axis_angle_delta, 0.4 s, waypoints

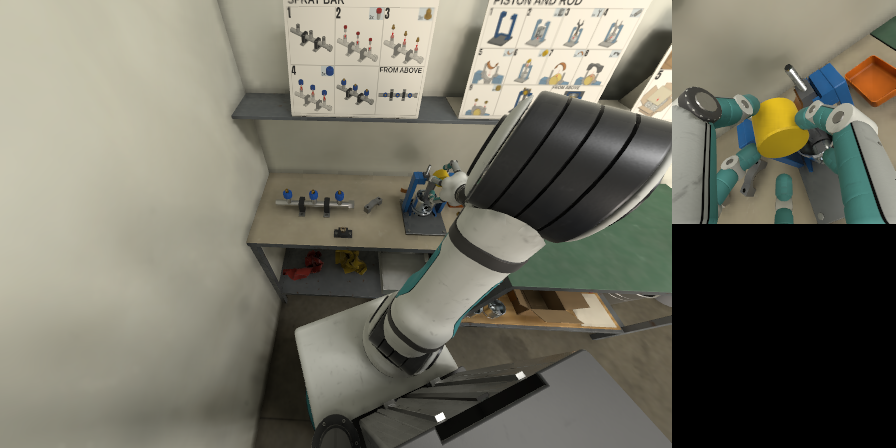R 442 -391 238, 81 -32 -50, -46 18 -87, 80, tips 0 -48 147, 29 -10 148, 28 39 146, -28 39 147, -29 -9 147. Base. Camera 11 160 772, 57 -20 -80, -33 -94 0

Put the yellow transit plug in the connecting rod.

position: 0.1 -0.4 0.0; rotation: 0.23 -0.31 -0.92 1.0; gripper: 8.0; index: -1.6 0.2 -0.7; middle: 0.0 0.1 0.0; ring: 0.0 0.0 0.0; little: 1.7 0.2 -0.7
base: 0.0 0.0 0.0
